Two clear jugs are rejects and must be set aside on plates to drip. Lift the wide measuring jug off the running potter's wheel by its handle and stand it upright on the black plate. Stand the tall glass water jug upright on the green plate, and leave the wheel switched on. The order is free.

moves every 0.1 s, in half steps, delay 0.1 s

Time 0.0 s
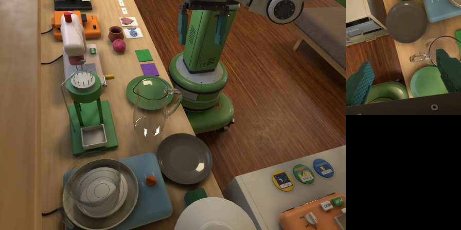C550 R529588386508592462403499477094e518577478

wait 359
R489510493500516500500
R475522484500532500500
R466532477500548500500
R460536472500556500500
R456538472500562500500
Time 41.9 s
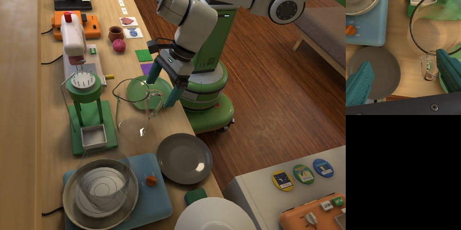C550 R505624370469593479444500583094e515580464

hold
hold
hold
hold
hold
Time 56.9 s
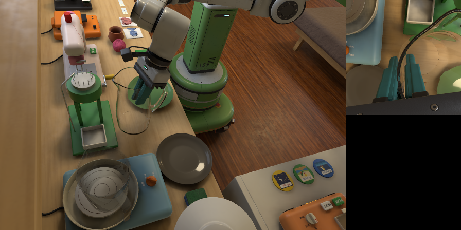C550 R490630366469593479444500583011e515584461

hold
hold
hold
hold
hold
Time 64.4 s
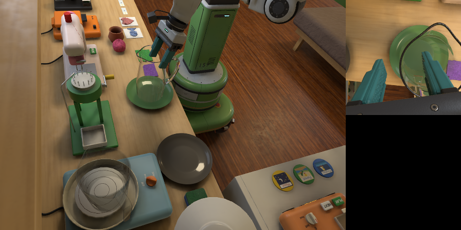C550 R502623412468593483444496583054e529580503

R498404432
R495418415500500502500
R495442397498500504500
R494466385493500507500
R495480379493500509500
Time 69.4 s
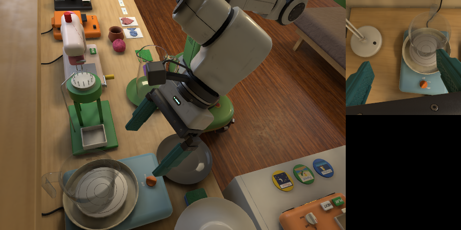C550 R498592304449580468447500585094e532560404

hold
hold
hold
hold
hold
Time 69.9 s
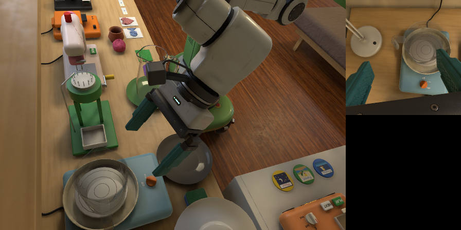C550 R498592304449580468447500585094e532560404

hold
hold
hold
hold
hold
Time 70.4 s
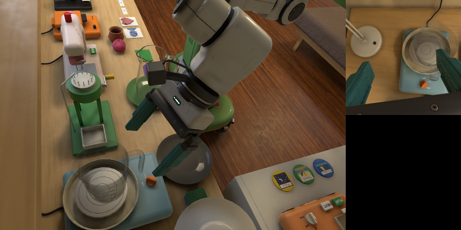C550 R498592304449580468447500585094e532560404

hold
hold
hold
hold
hold
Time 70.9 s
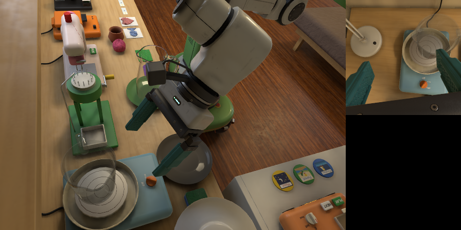C550 R498592304449580468447500585094e532560404

hold
hold
hold
hold
hold
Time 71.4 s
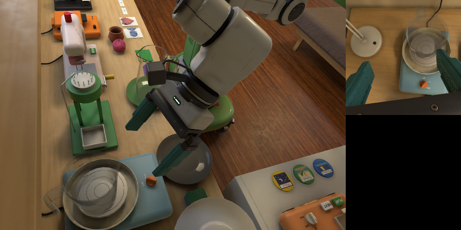C550 R498592304449580468447500585094e532560404

hold
hold
hold
hold
hold
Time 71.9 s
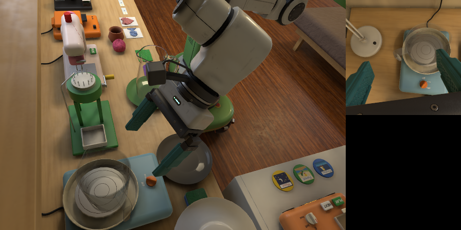C550 R498592304449580468447500585094e532560404

hold
hold
hold
hold
hold
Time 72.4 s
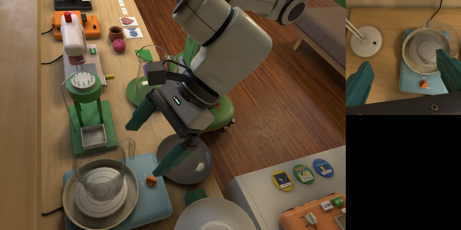C550 R498592304449580468447500585094e532560404

hold
hold
hold
hold
hold
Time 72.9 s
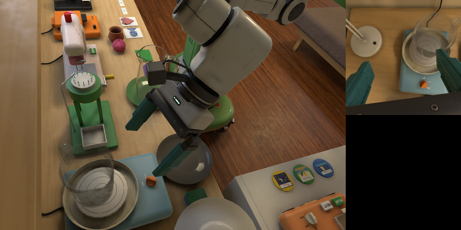C550 R498592304449580468447500585094e532560404

hold
hold
hold
hold
hold
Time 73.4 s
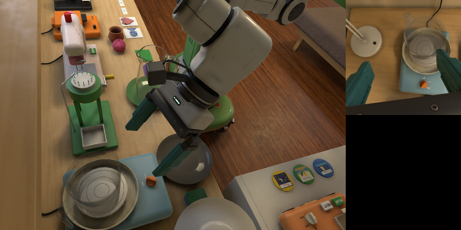C550 R498592304449580468447500585094e532560404

hold
hold
hold
hold
hold
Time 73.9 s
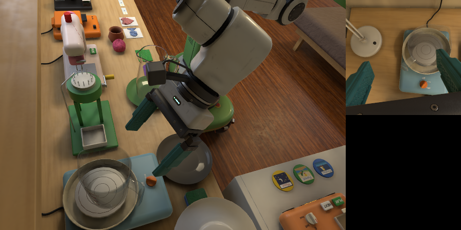C550 R498592304449580468447500585094e532560404

hold
hold
hold
hold
hold
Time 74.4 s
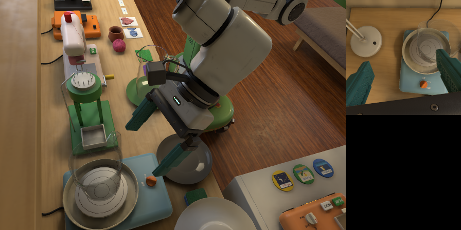C550 R498592304449580468447500585094e532560404

hold
hold
hold
hold
hold
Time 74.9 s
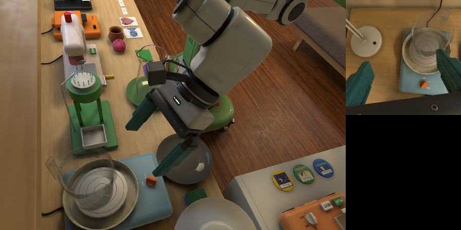C550 R498592304449580468447500585094e532560404

hold
hold
hold
hold
hold
